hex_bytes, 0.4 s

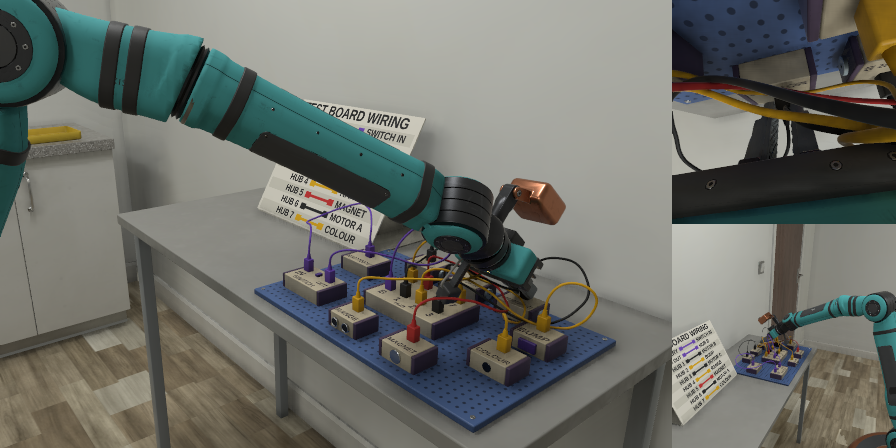R 290 382 851, 59 67 46, -62 0 78, 14. Camera 1199, 0 31 95, 100 0 0

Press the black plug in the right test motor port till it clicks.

7FA8088037FA7F8806C15
